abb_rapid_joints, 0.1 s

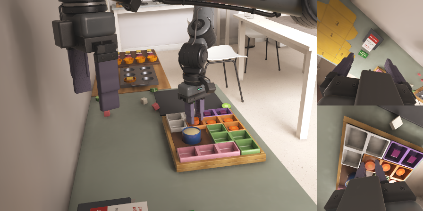R joints -35 22 -42 89 14 -49 111, 40 -157 53, 0 0 -100, -97 -25 0, 29. L joints -1 13 -24 114 25 -108 13, 394 187 337, 5 4 -100, 22 -98 -3, 94. Torso joints 753. Base. Camera 462 658 517, -32 -86 -41, -93 37 -7
T_ROB_R: MoveAbsJ [-34.5,22.0,-42.1,89.4,13.6,-49.2,110.8], vmax, fine, tool0;
T_ROB_R: g_MoveTo 28.9;
T_ROB_L: MoveAbsJ [-1.1,12.5,-24.1,114.1,25.4,-108.1,13.3], vmax, fine, tool0;
T_ROB_L: g_MoveTo 94.0;
Set_torso [752.5];
Set_base [0.0,0.0,0.0];

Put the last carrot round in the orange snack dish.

T_ROB_R: MoveAbsJ [-34.4,21.7,-42.0,88.7,13.3,-48.8,110.9], vmax, fine, tool0;
T_ROB_R: g_MoveTo 43.9;
Set_base [-0.2,-0.1,0.0];
